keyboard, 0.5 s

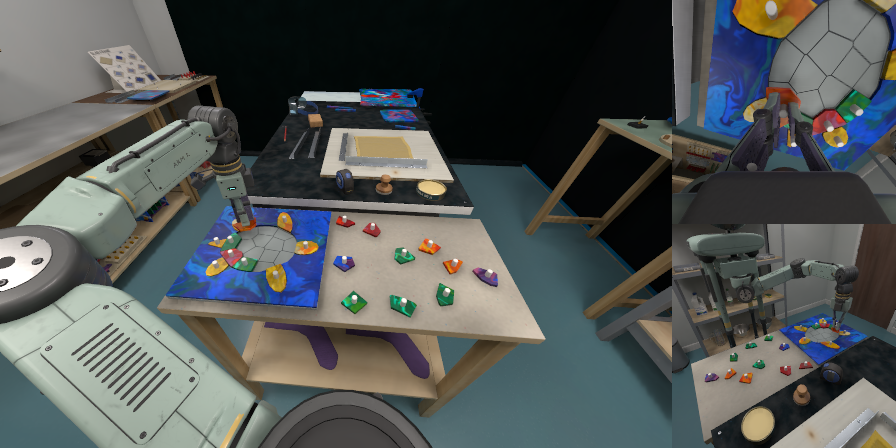R -246 423 496, 0 100 0, 31 0 -95, 9. Base. Camera 495, 0 67 74, 100 0 0

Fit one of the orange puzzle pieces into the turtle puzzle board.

> a1 f11 w1 x3
